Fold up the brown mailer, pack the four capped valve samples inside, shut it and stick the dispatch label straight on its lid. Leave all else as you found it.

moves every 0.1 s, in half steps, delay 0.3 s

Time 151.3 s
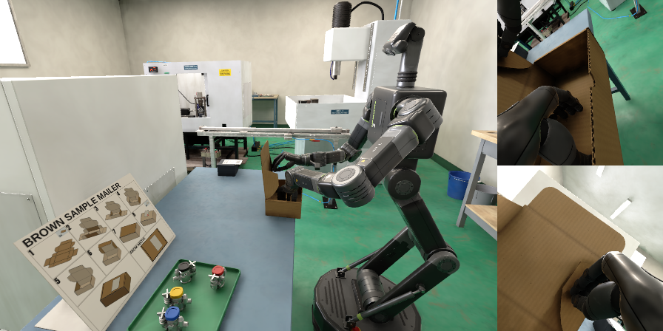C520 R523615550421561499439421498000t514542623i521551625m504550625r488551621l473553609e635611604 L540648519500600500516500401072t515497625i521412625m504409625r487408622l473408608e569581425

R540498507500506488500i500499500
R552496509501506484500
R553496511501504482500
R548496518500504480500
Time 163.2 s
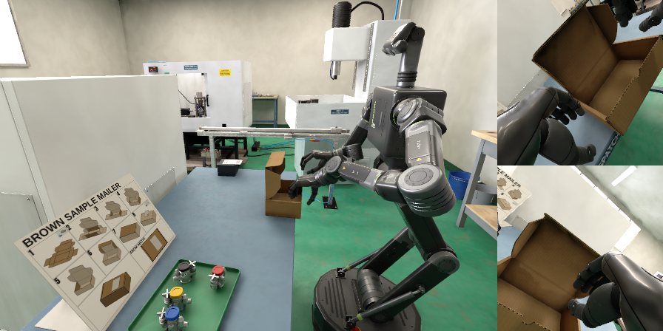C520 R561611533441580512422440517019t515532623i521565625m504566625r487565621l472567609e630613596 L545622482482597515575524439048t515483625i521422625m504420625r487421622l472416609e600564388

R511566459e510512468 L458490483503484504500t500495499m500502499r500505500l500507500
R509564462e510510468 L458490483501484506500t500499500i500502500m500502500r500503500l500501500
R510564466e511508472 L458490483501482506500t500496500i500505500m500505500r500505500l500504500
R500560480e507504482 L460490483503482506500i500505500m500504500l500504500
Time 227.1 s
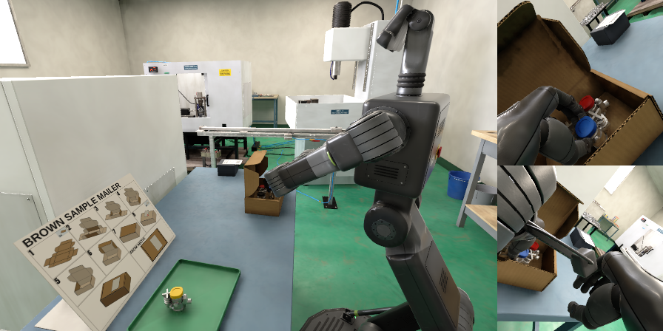C520 R561617554472594519422466552021t515529624i521564625m504565626r487566621l472567609e669570554 L521637540477597512584526453022t515472624i523432626m507438625r489457556l478458551e521586449

Lt501501500i499498500m500498500
Lt500501500i500498500m500498500
Lt500505500i500494500m500493500r500501501l500501501
Lm500492500r500501502
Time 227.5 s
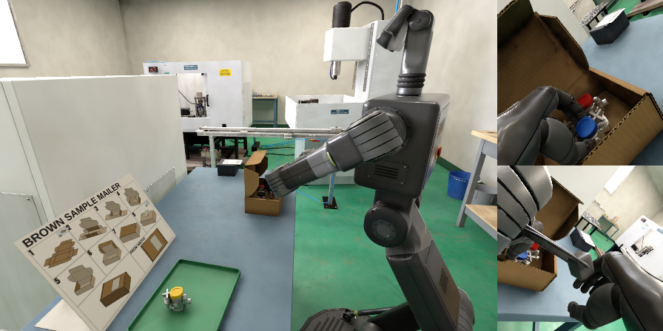C520 R560617554472594519422466552021t515529624i521564625m504565626r487566621l472567609e669570554 L521638540478597512584526452027t515475624i523431626m507436625r489457556l478458551e521586449

Li501497500m499493500r500502506l501502505
Li501501499r500501504l501501504
L502496496l501501506
L502480496i500501500r501502503
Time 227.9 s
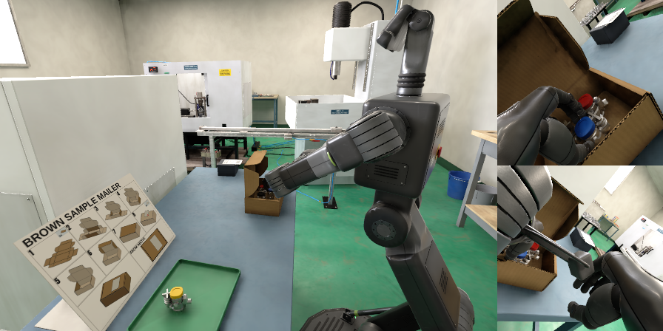C520 R560617554472594519422466552021t515529624i521564625m504565626r487566621l472567609e669570554 L521638540478597512584526453037t515479624i523425626m507428625r490459558l478460553e521586449

L506460495t500503500i500498500m500498500r501502503l501501504
L518442487r500501503l500500502
L529436473i500498500m500498500l500500501
L518454443500496500500r500499501e475496476
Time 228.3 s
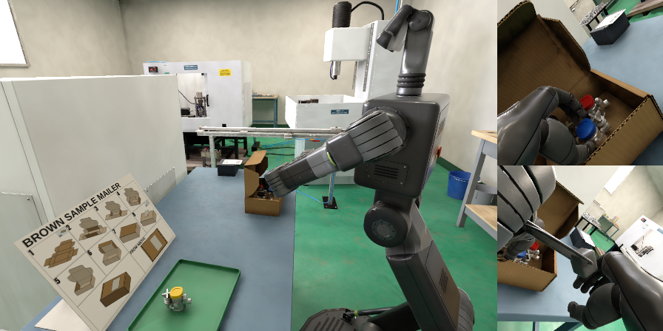C520 R560617554472594519422466552021t515529624i521564625m504565626r487566621l472567609e669570554 L521634539478597513584526453039t515480624i524426625m506426625r490461563l479461559e520585449

L498478413500492500500t500502500i500498500m500498500r500499501e463506453
L485492395500490500500r500499501e459514435
L485494392500490500500m500498500r500500501e463514434
L485492395500490500500r500500501e466510435
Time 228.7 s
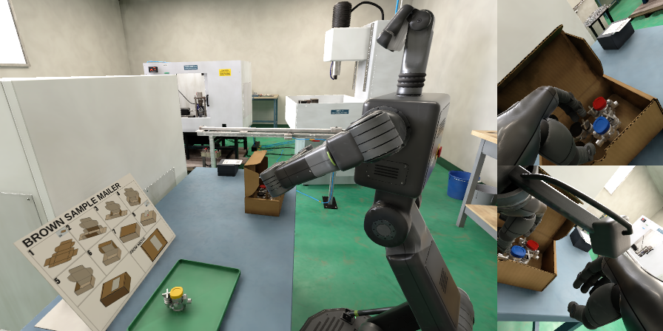C520 R561617554471594519422465552021t515529624i521564625m504565626r487566621l472567609e669570554 L525624529477597512585526455043t515482624i524424625m506424625r490460565l478461560e515584443

L486494397497490500500e469510432
L482498395497494500500e470506423
L478500396e468500415
L477500394e468494409
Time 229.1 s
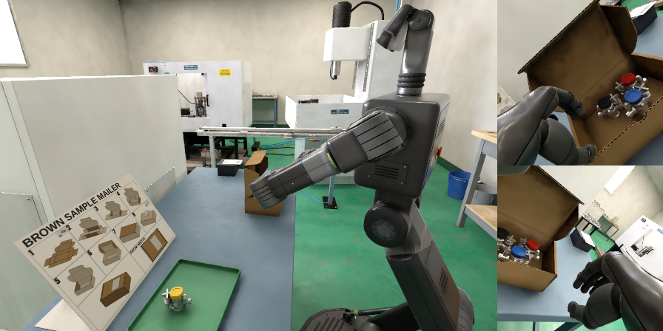C520 R560617554472594519422466552021t515529624i521564625m504565626r487566621l472567609e669570554 L521623506476597511588526461046t515483624i524423625m506422625r490460566l478461560e507587428

L474500397e472488404
L463500403500508500500e469470391
L451498408500516500500
L444498411500520500500
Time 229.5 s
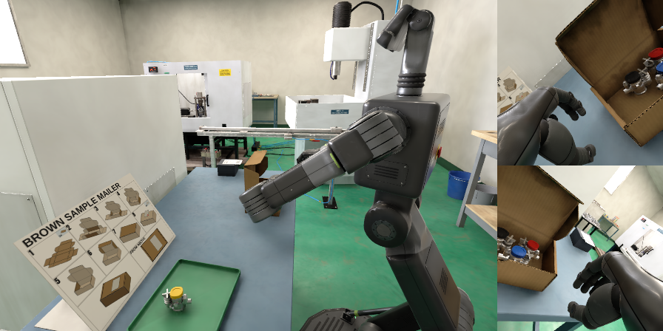C520 R560617554471594519422466552021t515529624i521564625m504565626r487566621l472567609e669570554 L517623485476597511589526462046t515483624i524423625m506422625r490460566l478461560e500586409

L441498411499522498500t500501500i500499500
L440498412499524498500e501412355
L438496414500524500500e517404361
L439496415500524500500e534406370
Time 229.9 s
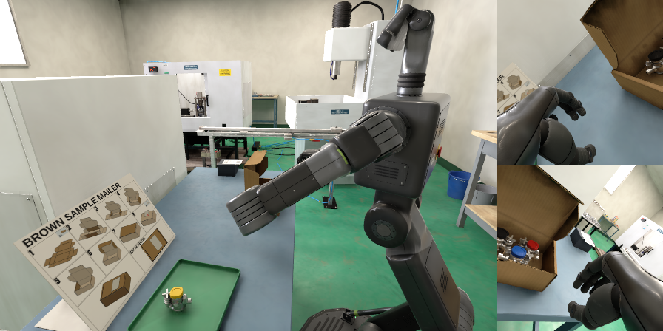C520 R560617553471594519422466552021t515529624i521564625m504565626r487566621l472567609e669570554 L505623466478597514582526450046t515484624i524423625m506422625r490460566l478461560e495574380

L439496415500524500500e548408379
L439496415502524499500e556412401
L438498414502524499500
L439496415500524500500
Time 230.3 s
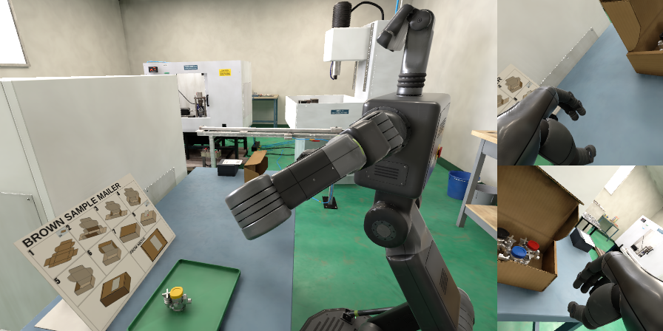C520 R560617553471594519422465552021t515529624i521564625m504565626r487566621l472567609e669570554 L493622448480597517572526436047t515484624i524422625m506422625r490460566l478461560e501554352

L441498417500524500500
L439498418502524499500
L439498418502524499500t500501500m500499500
L439496418500524500500
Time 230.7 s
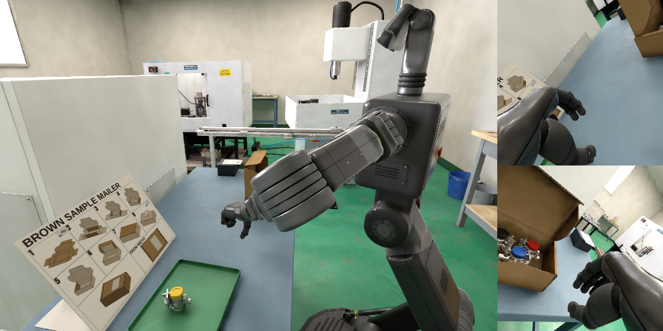C520 R561617553471594520422465552021t515529624i521564625m504565626r487566621l472567609e669570554 L479622429484597520560526424047t515484624i524422625m506422625r490460566l478461560e513539337

L441496417500524500500
L442498418500524500500
L440498419502524499500
L439498418502524499500
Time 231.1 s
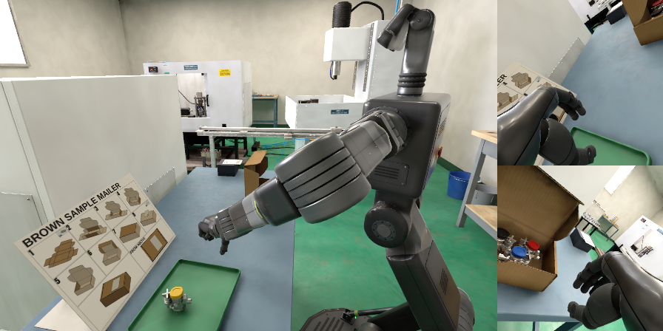C520 R560617553471594520422465552021t515529624i521564625m504565626r487566621l472567609e669570554 L466622411487597523545526415048t515485624i524422625m506421625r490460566l478461560e520534332

L439496418500524500500i500499500
L440496419499522498500
L444498424499522498500
L467500454
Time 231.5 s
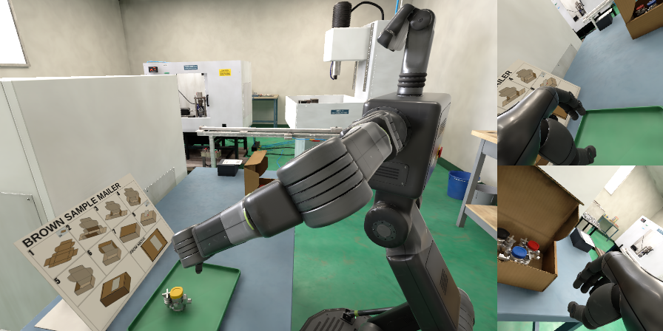C520 R560617553471594520422465552021t515529624i521564625m504565626r487566621l472567609e669570554 L454621393492596525529527408048t515485624i524422625m506421625r490460566l478461560e518536333

L488498486498504501500
L500496500
hold
hold
